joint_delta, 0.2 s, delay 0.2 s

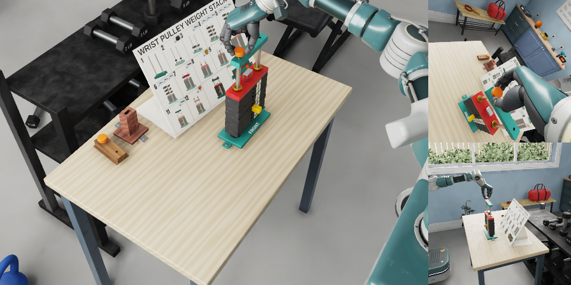R joints 88 63 -78 58 106 -68 -38, 633 -446 336, 0 1 -100, 87 50 0, 21, tips 15 29 124, 24 65 125, 6 65 124, -10 43 56, -22 42 51. Torso joints 734. Base. Camera 122 433 1108, 37 -55 -75, -83 -56 0

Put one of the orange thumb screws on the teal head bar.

R496499501499500503499485t502519494i499490497m500492497r500500499l501499501 B500500500
